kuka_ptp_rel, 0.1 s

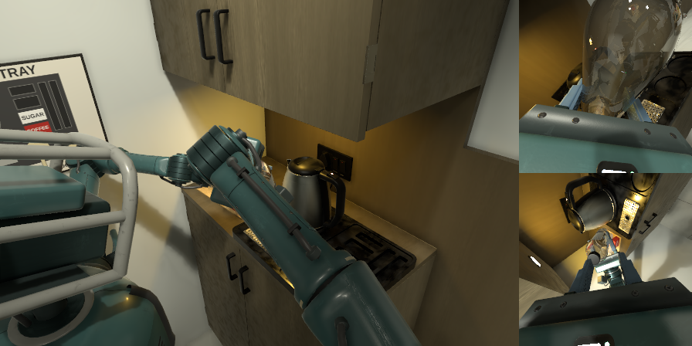R joints 129 26 -75 108 100 -70 151, 373 55 321, 52 57 -64, -60 -29 -75, 46. L joints 137 73 -121 131 -125 33 9, 493 193 209, 85 -45 -28, -49 -49 -72, 66. Torso joints 247. Base. Camera 125 -399 629, 45 75 -49, 84 -53 -5

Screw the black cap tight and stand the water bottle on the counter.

R: PTP_REL {A1 -0.99, A2 2.87, A3 1.34, A4 1.99, A5 0.01, A6 0.13, A7 -6.46}
L: PTP_REL {A1 0.44, A2 0.97, A3 0.54, A4 -2.33, A5 3.49, A6 1.21, A7 -1.36}
L: GRIP(60.8)
